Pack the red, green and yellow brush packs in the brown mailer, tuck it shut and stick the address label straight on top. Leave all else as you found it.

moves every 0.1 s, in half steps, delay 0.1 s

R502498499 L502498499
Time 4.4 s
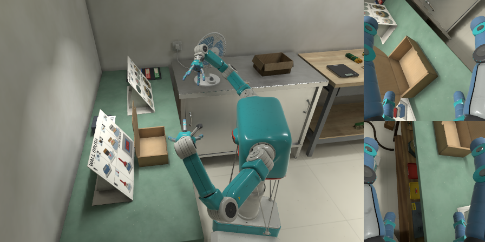C537 R519692617473560425415522547126t500427623i572500623m500572623r428500623e586708670 L503688471501549587600496502126t500573623i573500623m500427623r427500623e539718397

Li502500499r498500499
Li508500496r492500496
Li514500492r486500492
Li520500488r480500488
Li516500489r484500489
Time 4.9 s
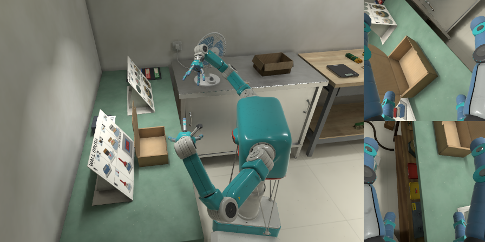C537 R519692617474560425415522547126t500427623i572500623m500572623r428500623e586708670 L503688471501549587600496502126t500573623i585500617m500427623r415500617e539718397

Li511500492r489500492
hold
Li503500497r497500497
Li503500497r497500497
Ri502500499r498500499
Ri509500496r491500496 Li502500498r498500498
Ri512500494r488500494
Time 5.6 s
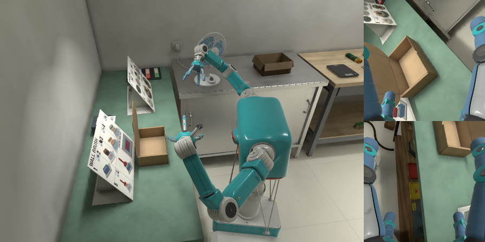C537 R519692617474560425415522547126t500427623i575500622m500572623r425500622e586708670 L503688470501549587600496502126t500573623i594500611m500427623r406500611e539718397

Ri520500488r480500488
Li502500498r498500498
Ri512500491r488500491
hold
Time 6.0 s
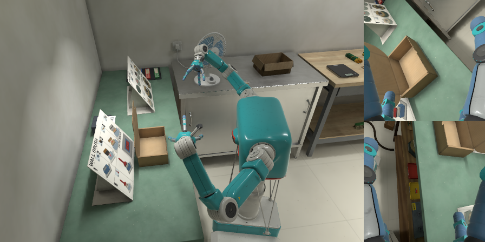C537 R519692617473560425415522547126t500427623i593500611m500572623r407500611e586708670 L503688470501549587600496502126t500573623i593500612m500427623r407500612e539718397

Li502500498r498500498
Ri502500498r498500498 Lt500499500i504500497m500501500r496500497
R499494494500500496500 L504494503503500496500t500491500m500509500
R496490484500498487500r498500498 L508488507504498491500t500488500m500512500
R489484467495496471500 L514478513509494479500t500489500m500511500
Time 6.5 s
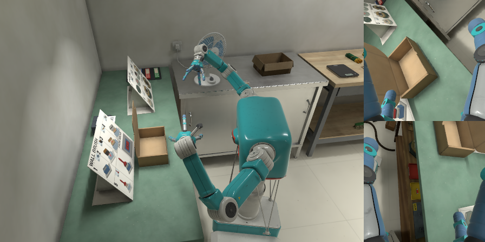C537 R519692616477561424415526547126t500427623i594500610m500572623r406500610e583707669 L504687471502548588600493502117t500565624i595500609m500435624r405500609e539718397

R482476450492496456500i503500497 L519468519514492467500t500492500m500511500
R481470440494500447500 L522462524518490458500t500494500m500511500
R482466437497504440500 L521460527520488453500t500495500m500511500
R486466440496510438500 L519458531521488450500t500495500m500511500
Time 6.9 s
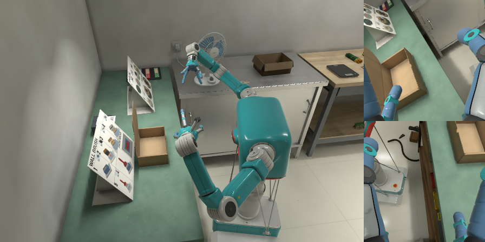C537 R515686604501562421432558544126t500427623i594500610m500572623r406500610e566702660 L508680476507535593593463507095t500556624i596500608m500448623r404500608e538717397

R486470444497516440500 L514458534521488450500t500494500m500511500
R485474451494520439500 L510462535518490449500t500493500m500511500
R485476456491522441500 L505464534517490448500t500492500m500512500
R486478462489524442500 L498464535517488448500t500492500m500511500
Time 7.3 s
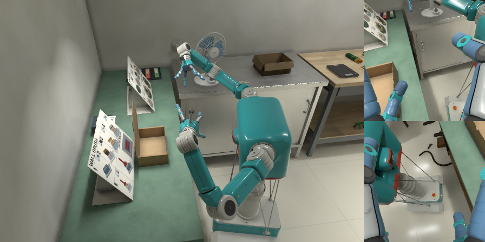C537 R512681593517554417470583548126t500427623i594500610m500572623r406500610e556698652 L510671484510518598571430506075t500548624i596500608m500460624r404500608e538716398

R484478466487526443500 L493466538517488448500t500492500m500505500
R483480468486526444500 L491470539518490449500t500491500m500505500
R480482472486526444500 L487472539520490448500t500489500
R480480476483526443500 L482474539519490447500t500491498i498500502m500516496r502500502
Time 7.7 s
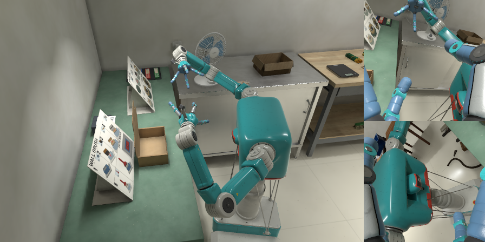C537 R508677585520537409517590540126t500427623i594500610m500572623r406500610e553699649 L507665492506502600539408500057t500537624i596500608m500467624r404500608e536714399

R480478479481526444500 L480476543517490448500t500496500i500500499m500501500r501500500
R478478480481524444500 L475478543517490448500t500498500
R476476481479522445500 L474482544519492447500m500494501r500500499
R476474481478522443500e510506510 L471484543520492448500e493494504
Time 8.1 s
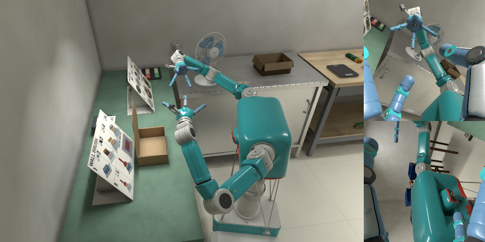C537 R502672581514515402559578521126t500427623i594500610m500572623r406500610e553701650 L501660502497488599500401488049t500532623i594500611m500470623r407500611e534711401

R477472483477522444500 L469488544520490448500i502500498r498500498e495472507
R478470485477522444500 L469490544520492448500i502500498r498500498
R477472483477522444500 L468492542520492448500i502500498r498500498
R474474482477520444500 L465498540520492448500i502500498r498500498
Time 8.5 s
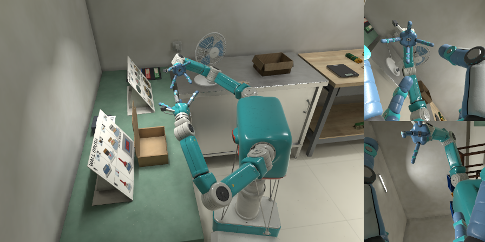C537 R496666577499495400588548497126t500427623i594500610m500572623r406500610e556702653 L494659511484477596463411472050t500532623i592500612m500468623r408500613e532705404

R474470482475520445500 L464496535520490448500i502500498r498500498
R475470479475520445500 L468496529520492448500i504500496
R477472478475520445500 L468496520520492448500
R477476478475522445500 L467498511522492447500r496500497
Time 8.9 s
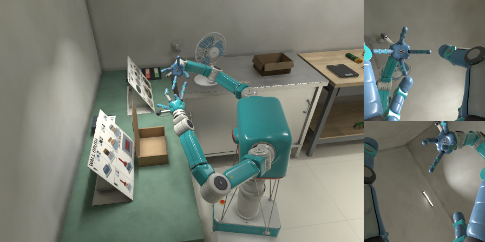C537 R489660573479480404597506478126t500427623i594500610m500572623r406500610e558701654 L485658518469472591435437458050t500532623i592500612m500468623r410500614e531695407

R477482478475524445500 L470496500523492449500
R477486483476524447500 L474496494523492449500
R476492486477526449500 L475498488523492449500r497500497
R477498492477528449500 L476500486523492449500r497500497
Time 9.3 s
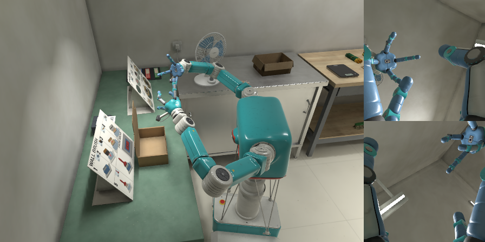C537 R483658570454477414586463464126t500427623i594500610m500572623r406500610e562695656 L478659517452472583420474446050t500532623i592500612m500468623r407500611e533688408

R480506497477532449500 L479502482523492451500r497500497
R482512505477534449500 L483506482523490451500r498500498
R484518513478536451500 L485510481523490451500
R488524525478538455500 L484514479526490452500
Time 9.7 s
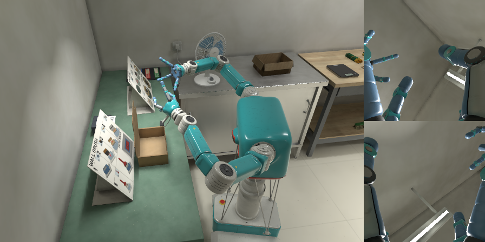C537 R478661571427485433555429456126t500427623i594500610m500572623r406500610e570680655 L474661512438478575422514439050t500532623i592500612m500468623r408500612e536683407

R490528533478542455500 L486522478526490452500r498500498
R494532540481542456500 L490524481523490454500r496500496
R501532543484540461500 L492522481520490457500
R502528538487532471500 L495518487517492468500
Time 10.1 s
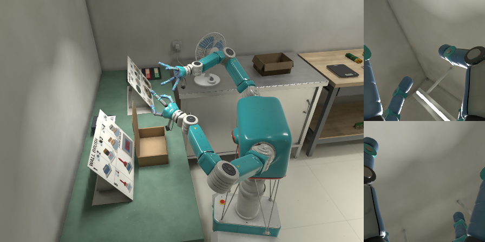C537 R476668580409502459516411458126t500427623i594500610m500572623r406500610e577668652 L470667508426489567438550440050t500532623i592500612m500468623r408500613e538682406

R501518527491522480500 L497512490511494478500
R500508513493512488500 L499506494505496488500
R504500503
hold
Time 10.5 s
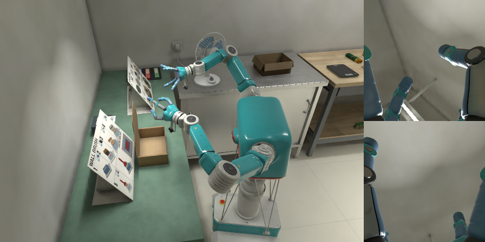C537 R477671584405510469503408462126t500427623i594500610m500572623r406500610e579666652 L470669506423494564446559441050t500532623i592500612m500468623r408500612e538681406

hold
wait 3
R503494501 L503494501
hold
hold
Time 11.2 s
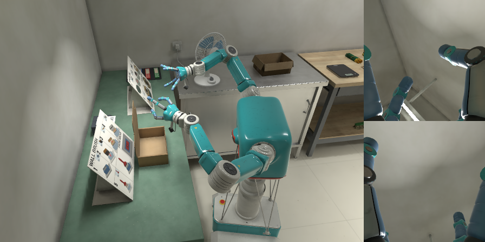C537 R477671584406510469503408462126t500427623i594500610m500572623r406500610e579666652 L470668506423494564445559441050t500532623i592500612m500468623r408500612e538681406

R502496499
hold
R504498500500502500500 L504498498
R511502503497506495500 L509506495503496494500
R518506508493514488500 L515518490506490485500
R530512518490524481500 L522534481507482476500
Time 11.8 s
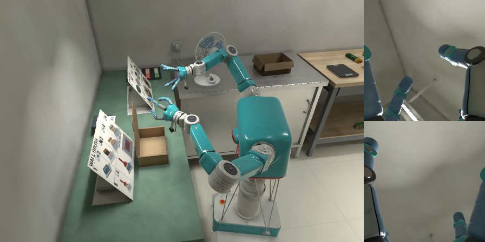C537 R478672585405512472499407463126t500427623i594500610m500572623r406500610e580665651 L471670506422495562449562440050t500532623i592500612m500468623r408500612e539681405

R543518525483534473500 L530548475510476465500
R550524530480542468500 L537560471514470458500
R551528531478544464500 L536566467514468454500e510488501
R552528533477546462500 L536568467515468451500e508486502
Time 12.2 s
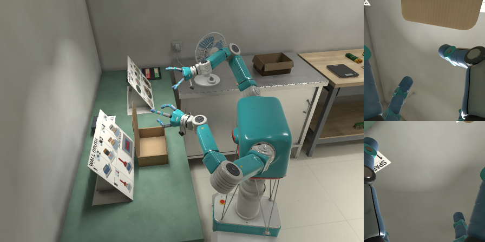C537 R487677591405530494472406479126t500427623i594500610m500572623r406500610e584662650 L477682500413513547479577440050t500532623i592500612m500468623r408500612e541680405

R552528533477546462500 L536566467515466451500e503488505
R552526533479546461500 L536566467515466453500e499490507
R550528534479546461500 L536568467515466453500
R550528534478546464500 L536568465515466451500
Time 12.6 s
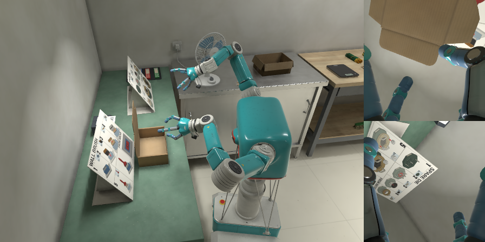C537 R499684599419556518445417509126t500427623i594500610m500572623r406500610e585658647 L485698492413540528522583449050t500532623i592500612m500468623r408500612e541678405

R550528534478546464500 L536568465515466451500
R550526534477546462500 L536568465515466453500
R549528532477546462500 L534566466515468453500
R547526532479542466500e502498499 L531562469513470457500
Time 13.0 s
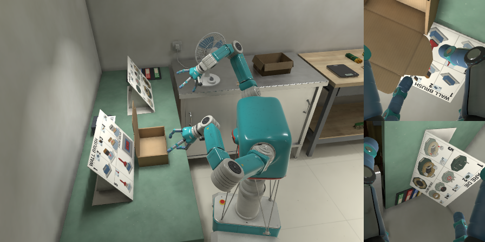C537 R510691606446579529434439543126t500427623i594500610m500572623r406500610e585657646 L493714484427567513561573469050t500532623i592500612m500468623r408500612e541679405

R541524530481538469500e504500503 L529554473511474462500
R531516524486528478500 L521538480509480470500
R519510515491518484500 L513524486506486481500
R510504506 L507510492502494492500
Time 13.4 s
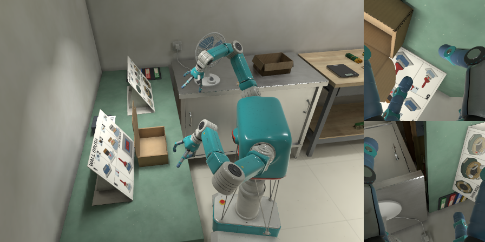C537 R519696612471591529437459566126t500427623i594500610m500572623r406500610e585657647 L498725478444583508582556487050t500532623i592500612m500468623r408500612e542681403

R504500503499502498500
L503498501500500500500
hold
hold
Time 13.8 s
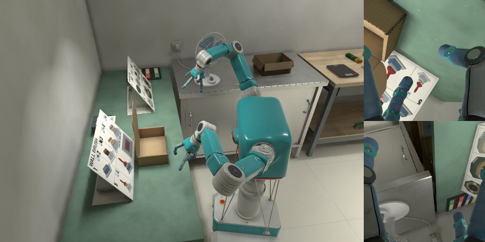C537 R519697613473592529438461568126t500427623i594500610m500572623r406500610e585657647 L499726478446584507583555489050t500532623i592500612m500468623r408500612e542681403

hold
L502496499
L499496498
hold
hold
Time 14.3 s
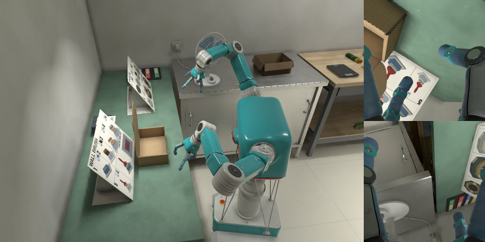C537 R519697613473592529438461568126t500427623i594500610m500572623r406500610e585657647 L498726478446584507583555489050t500532623i592500612m500468623r408500612e542681403

hold
R508500502500504500500 L497490499502496499500
R513502507497506499500 L494480497506490499500
R520506512495508498500 L487466498511482499500
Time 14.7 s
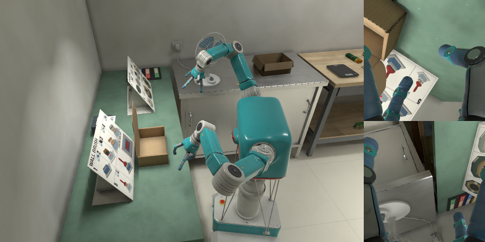C537 R520697613474592529439461569126t500427623i594500610m500572623r406500610e586658648 L498724477446584507584554493050t500532623i592500612m500468623r408500612e542681403

R527512517495512498500 L482454496514476497500
R536516524494516497500 L477446494516472496500
R540518528491518496500 L474444494518470495500e501482511
R544520531489520497500 L475442495519468497500
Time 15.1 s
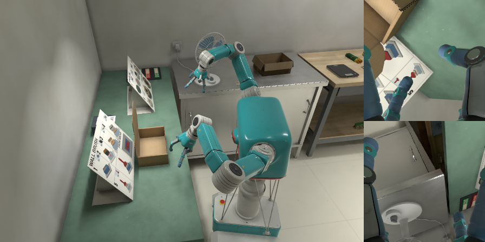C537 R527701618479594526447466578126t500427623i594500610m500572623r406500610e591662653 L492714476447585506584551516050t500532623i592500612m500468623r408500612e542678404

R547520532490522499500 L475442495519468497500
R546520530491522496500 L475442495519468497500
R546522530491522496500 L474442494519468497500
R547522532489522497500 L474442494519470497500
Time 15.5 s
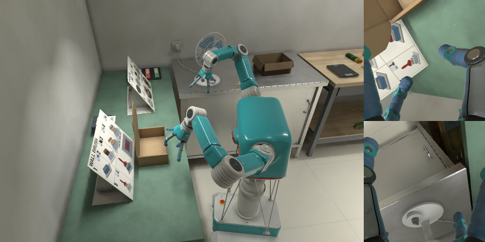C537 R537706624485596522459473587126t500427623i594500610m500572623r406500610e599669659 L487702475448585505578545543050t500532623i592500612m500468623r408500612e541675408

R547520532489522497500 L475442495519470497500
R547520532491522496500 L475442495518468495500
R547522532491522496500 L474442494518468495500
R545522533489522497500 L474442494517468498500
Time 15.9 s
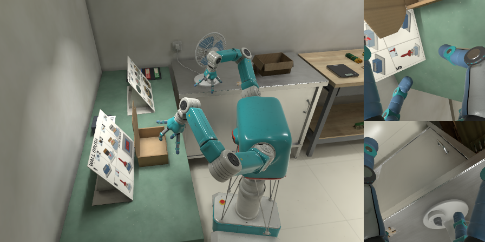C537 R547711631491598517474481595126t500427623i594500610m500572623r406500610e607678665 L481690474451587505567534566050t500532623i592500612m500468623r408500612e539672413

R547522532489522497500 L474442494517468498500e497478524
R547520532491522496500 L475444495519470497500
R546520530491522496500 L474442494519470497500
R546522530489522497500 L474442494519468497500
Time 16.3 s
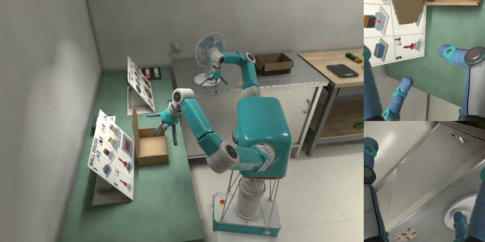C537 R557717637495599511490489599126t500427623i594500610m500572623r406500610e617689668 L475678473452587505550523584050t500532623i592500612m500468623r408500612e537667419

R547522532489520497500 L475442495519468497500
R544520531492520498500e552542499 L477442494517468498500
R542520527492520498500e548530492 L476444493517470498500
R536516524494516497500e545522491 L476446493517472498500
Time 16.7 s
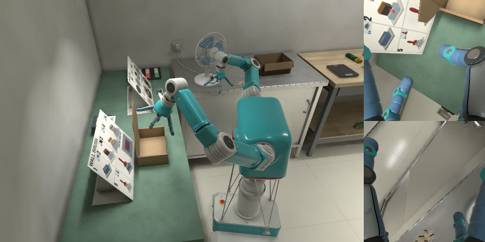C537 R567722644498600504505496600126t500427623i594500610m500572623r406500610e628699668 L469666471453588506529509595050t500532623i592500612m500468623r408500612e536662428

R529512521494512497500e538514491 L477452494514474497500
R521508514496510497500e527506492 L485464497511480499500
R514504509497506499500e519504494 L492476498507486501500
L496486497
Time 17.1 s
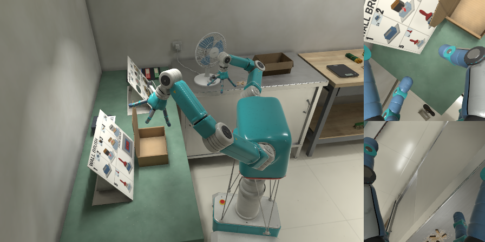C537 R572724647500600500513500599126t500427623i594500610m500572623r406500610e634701666 L465659471453588506514500599050t500532623i592500612m500468623r408500612e535659436

R503498501500502500500
L500498500500500500500
hold
hold
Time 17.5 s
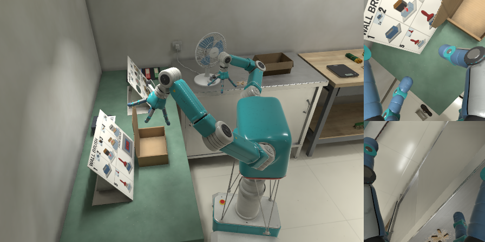C537 R572724647500600500513500599126t500427623i594500610m500572623r406500610e634701666 L465658470453588506513500599050t500532623i592500612m500468623r408500612e535658436

B500500494
B501500484
B502500471
L504496503 B502499460
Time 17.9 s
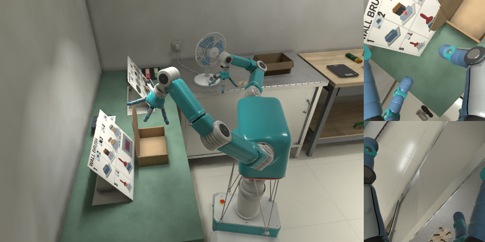C537 R577724648500600500517500598126t500427623i594500610m500572623r406500610e640701665 L462658476454588508517500599050t500532623i592500612m500468623r408500612e531658439

R503498501 B503498451
L499498503 B504497443
R503498501 B504495436
B504493431
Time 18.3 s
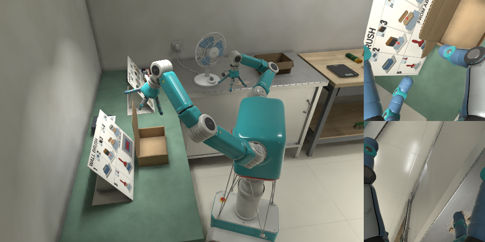C537 R597724651500600500534500594126t500427623i594500610m500572623r406500610e662702657 L455658501456588516533500594050t500532623i592500612m500468623r408500612e516658453

L501496502500502500500 B505491429
B505489428
B506486428
L502498499 B507484428
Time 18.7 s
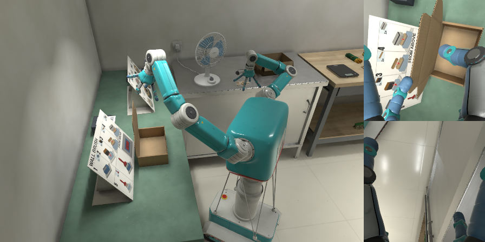C537 R624724650500600500555500584126t500427623i594500610m500572623r406500610e689702640 L451658537461588526555500583050t500532623i592500612m500468623r408500612e500658476

R501498502 B507482434
B506480441
B506478446
L501496497 B505476453
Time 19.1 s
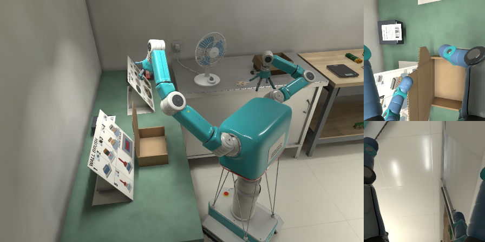C537 R648724644500600500572500570126t500427623i594500610m500572623r406500610e709702620 L455658571467588534572500569050t500532623i592500612m500468623r408500612e489658501

B504474466
R497498499 B503472475
L500498496 B502471483
B501470493
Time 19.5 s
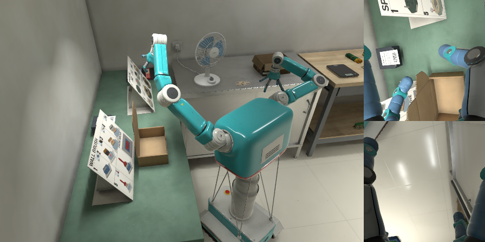C537 R658724640500600500578500562126t500427623i594500610m500572623r406500610e716702610 L458658588471588537579500562050t500532623i592500612m500468623r408500612e485658514

L500498496500498500500 B501470497
R503496496 B506469493
B516469486
L500500509 B527469484
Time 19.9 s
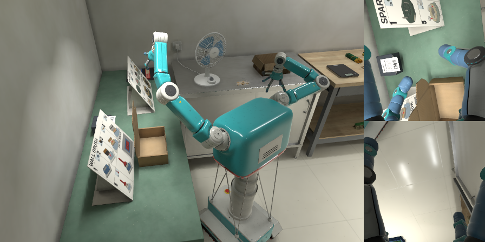C537 R663724639500600501582500557126t500427623i594500610m500572623r406500610e719701607 L461658598473588539582500558050t500532623i592500612m500468623r408500612e482658525

B537470480
B545470471
B553469463
B559468456
